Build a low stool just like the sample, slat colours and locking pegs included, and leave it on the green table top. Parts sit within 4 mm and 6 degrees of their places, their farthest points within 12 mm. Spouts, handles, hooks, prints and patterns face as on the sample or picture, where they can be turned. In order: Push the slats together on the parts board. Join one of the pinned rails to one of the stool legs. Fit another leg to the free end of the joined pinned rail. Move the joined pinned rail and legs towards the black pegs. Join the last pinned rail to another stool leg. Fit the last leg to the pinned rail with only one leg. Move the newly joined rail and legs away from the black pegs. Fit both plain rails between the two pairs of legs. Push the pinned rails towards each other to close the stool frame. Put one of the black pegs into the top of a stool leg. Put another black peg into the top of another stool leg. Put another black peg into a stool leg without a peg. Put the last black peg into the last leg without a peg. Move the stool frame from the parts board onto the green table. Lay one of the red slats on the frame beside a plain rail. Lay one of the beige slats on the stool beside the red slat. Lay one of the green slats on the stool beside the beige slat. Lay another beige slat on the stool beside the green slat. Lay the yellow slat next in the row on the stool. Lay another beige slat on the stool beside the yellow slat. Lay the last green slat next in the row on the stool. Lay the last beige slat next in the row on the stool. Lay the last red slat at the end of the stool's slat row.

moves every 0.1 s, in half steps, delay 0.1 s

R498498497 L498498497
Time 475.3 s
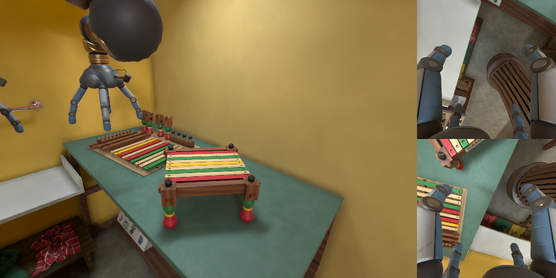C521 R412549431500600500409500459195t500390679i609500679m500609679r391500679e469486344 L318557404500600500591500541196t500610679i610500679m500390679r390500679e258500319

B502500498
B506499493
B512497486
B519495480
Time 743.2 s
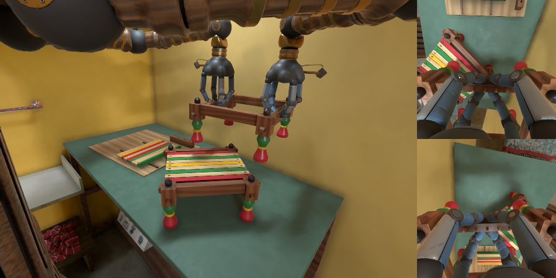C521 R567540432499600499402499482026t500477677i519495675m495522676r479506675e571469327 L512540469499600499480500598027t500523677i520504676m496476676r477495677e417481509

Rt496530479 Lt495472481 B500498498
Rt496530479 Lt495472481 B500499498
Rt496530479 Lt495472481 B500499498
Rt496530479 Lt495472481
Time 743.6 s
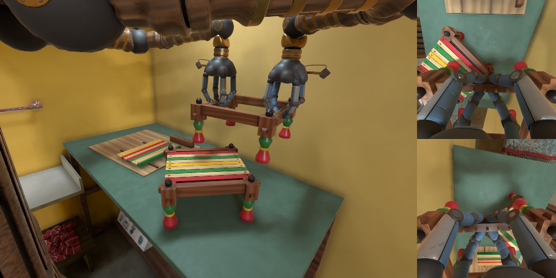C521 R568540430499600499402499482026t500477677i519495675m495522676r479506675e571469326 L513540468499600499481500598027t500523677i520504676m496476676r477495677e418481509

Rt496530479 Lt495472481
Rt496530479 Lt495472481 B500497496
Rt496530479 Lt495472481 B500487482
Rt496530479 Lt495472481 B499474465
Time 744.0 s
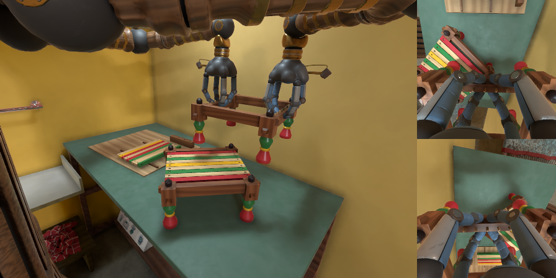C521 R569540428499600499401499484026t500477677i519495675m495522676r479506675e572469320 L515540466499600499482501598027t500523677i520504676m496476676r477495677e424481507

Rt496530479 Lt495472481 B499466455
Rt496530479 Lt495472481 B499467457
Rt496530479 Lt495472481 B499476468
Rt496530479 Lt495472481
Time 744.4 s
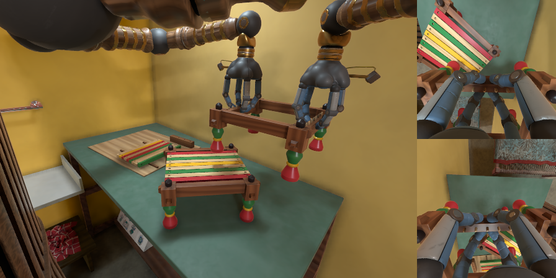C521 R589541393498600500400498496026t500477677i519495675m495522676r479506675e576469289 L540540438498600500495500600027t500523677i519504676m496476676r477495677e453481493

Rt496530479 Lt495472481
Rt496530479 Lt495472481
Rt496530479 Lt495472481
Rt496530479 Lt495472481
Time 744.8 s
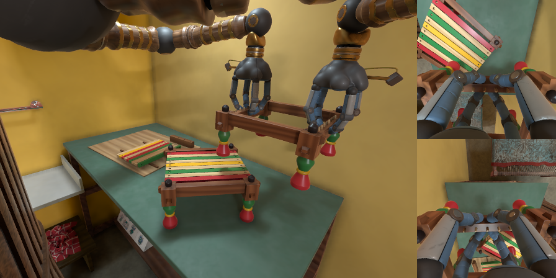C521 R586540395499600499400499497026t500477677i519495675m495522676r479506675e576469291 L538540440499600499496501600027t500523677i520504676m496476676r478495677e450481494

Rt496530479 Lt495472481
Rt496530479 Lt495472481
Rt496530479 Lt495472481
Rt496530479 Lt495472481
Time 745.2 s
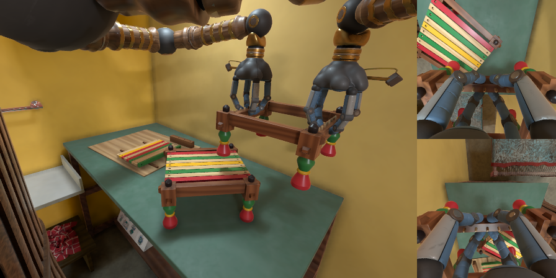C521 R589541392498600499400498498026t500477677i519495675m495522676r479506675e576469289 L541540437498600500496500600027t500523677i520504676m496476676r477495677e453481493

Rt496530479 L491494505499502498500t495472481
R495494503t496530479 Lt495472481 B500500500
Rt496530479 Lt495472481
R504496495t496530479 L504494495t495472481
